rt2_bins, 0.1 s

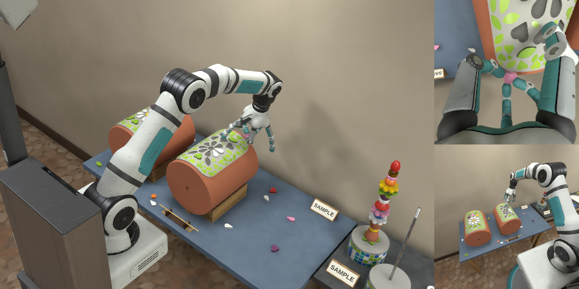R 713 38 250, 0 22 -97, 83 54 12, 22, tips 0 -19 132, 89 -29 145, 12 16 132, -11 15 132, -89 -29 145. Base. Camera -457 -771 1298, 61 50 -61, 66 -75 4

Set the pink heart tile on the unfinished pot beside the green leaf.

0 123 134 130 122 124 157 244 128 128 128 128 128 128 128 128 128 128 128 128 128 128 128 128 128 128
